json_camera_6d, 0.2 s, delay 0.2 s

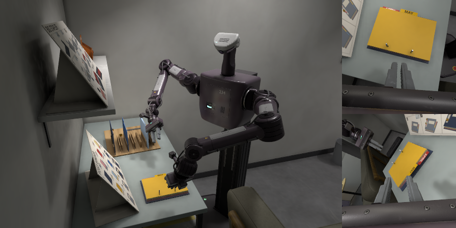R -84 144 1342, 17 75 -64, -71 54 45, 30. L 12 322 1055, -23 59 77, 90 -18 40, 7. Base. Camera 834, 0 -92 -40
{"right": {"position": [-0.084, 0.144, 1.342], "rotation": [-0.682, -0.378, -0.626, -0.712, 0.539, 0.450], "gripper": 0.030}, "left": {"position": [0.012, 0.322, 1.055], "rotation": [-0.377, -0.785, 0.492, 0.897, -0.178, 0.405], "gripper": 0.007}, "base": [0.000, 0.000, 0.000]}

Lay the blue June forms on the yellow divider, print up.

{"right": {"position": [-0.116, 0.086, 1.395], "rotation": [-0.441, -0.369, -0.818, -0.864, 0.421, 0.276], "gripper": 0.030}, "left": {"position": [0.012, 0.322, 1.054], "rotation": [-0.377, -0.785, 0.492, 0.897, -0.177, 0.405], "gripper": 0.009}, "base": [0.000, 0.000, 0.000]}
